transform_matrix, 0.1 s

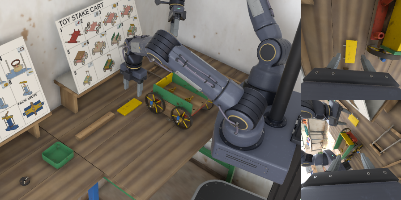R 506 -218 1052, -26 64 -72, 42 -60 -68, 62. L 568 37 888, 0 0 -100, -98 21 0, 64. Base. Camera -66 1248 1967, 32 -70 -64, -89 -45 6
right matrix: 0.868 0.421 -0.263 0.506 0.483 -0.597 0.641 -0.218 0.113 -0.683 -0.721 1.052; gripper: 0.062
left matrix: -0.211 -0.978 -0.003 0.568 -0.978 0.211 0.002 0.037 -0.002 0.003 -1.000 0.888; gripper: 0.064
base: 0.000 0.000 0.000

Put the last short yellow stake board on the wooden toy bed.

right matrix: 0.868 0.421 -0.264 0.506 0.484 -0.597 0.640 -0.218 0.112 -0.683 -0.722 1.052
left matrix: -0.207 -0.978 0.003 0.569 -0.978 0.207 -0.001 0.039 0.001 -0.003 -1.000 0.860
